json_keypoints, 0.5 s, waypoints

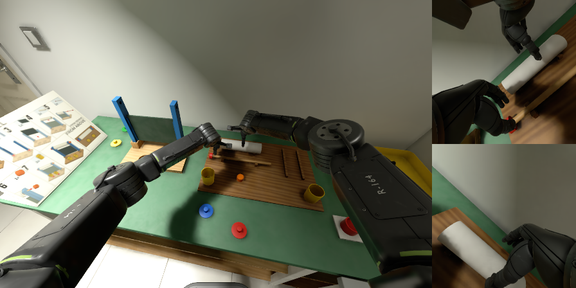R 711 -135 83, 0 0 -100, 98 -18 0, 70, tips 12 -3 105, 18 78 107, 3 81 105, -11 82 102, -23 81 89. L 649 -1 70, 0 0 -100, -98 17 0, 29, tips 12 -19 104, 20 -61 105, 5 -61 105, -8 -34 56, -18 -33 50. Base. Head 0 45. Camera 137 0 625, 70 0 -71, 0 -100 0
{"right": {"points": [711.9, -134.8, 202.7, 666.9, -126.6, 82.9, 755.7, -142.8, 82.5], "thumb": [12.5, -3.0, 104.5], "index": [17.5, 78.5, 107.2], "middle": [3.1, 81.5, 105.2], "ring": [-10.6, 82.2, 102.4], "little": [-23.2, 81.2, 89.3]}, "left": {"points": [649.4, -0.9, 190.5, 625.1, 3.3, 70.4, 673.7, -5.3, 70.5], "thumb": [12.1, -18.7, 104.4], "index": [19.8, -60.8, 105.0], "middle": [5.4, -60.6, 105.4], "ring": [-8.3, -33.9, 55.8], "little": [-18.2, -32.8, 50.2]}, "base": [0.0, 0.0, 0.000], "head": [0.001, 0.784]}

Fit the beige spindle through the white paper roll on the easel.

{"right": {"points": [710.6, -132.8, 155.5, 666.5, -124.6, 35.4, 755.4, -140.7, 35.7], "thumb": [12.5, -2.1, 104.4], "index": [17.9, 82.3, 105.3], "middle": [3.1, 82.0, 105.2], "little": [-23.6, 82.3, 88.7]}, "left": {"points": [649.0, 0.5, 142.9, 624.5, 4.9, 22.9, 673.3, -4.2, 22.8], "thumb": [12.2, -18.4, 104.5], "index": [19.8, -60.8, 105.9], "middle": [5.4, -61.0, 105.5], "ring": [-8.3, -33.9, 55.9], "little": [-18.1, -32.8, 50.3]}, "base": [0.0, 0.3, 0.000], "head": [-0.001, 0.785]}
